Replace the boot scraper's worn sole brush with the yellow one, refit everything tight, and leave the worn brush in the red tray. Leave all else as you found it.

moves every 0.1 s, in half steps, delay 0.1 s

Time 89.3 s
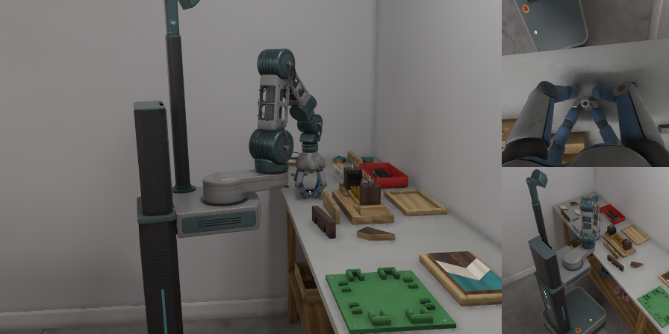C512 R550629709500600500574500567034t500474657i527500657m500527657r474500657e519509673

Rt500505500i495500500m500496500r504500500
Rt500505500i495500500m500496500r504500500
Rt500505500m500496500r504500500
Rt500505500i495500500m500496500r504500500
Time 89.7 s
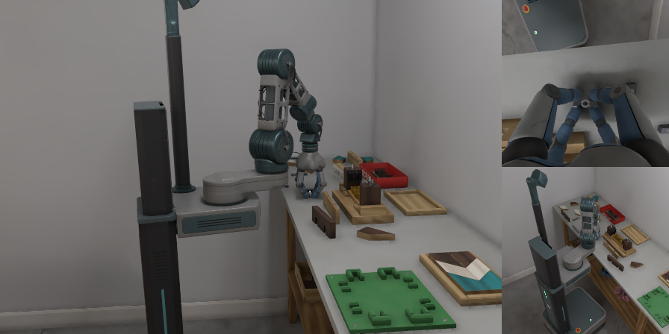C512 R550629709500600500574500567024t500479657i522500657m500522657r478500657e519509673

Rt500505500i495500500m500496500r504500500
Rt500505500m500496500r504500500
Rt500505500i495500500m500496500r504500500
Rt500505500i495500500m500496500r504500500
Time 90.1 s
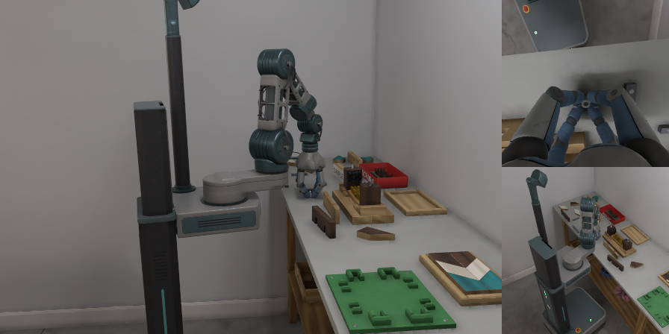C512 R550629709499600500574501567015t500485658i517500658m500519658r482500657e519509673

Rt500500499i495500500m500501500r505500500
Rt500503498i497500498m500496498r504500498
Rt500505497i493500496m500491496r508500496
Rt500509496i488500493m500486493r512500493
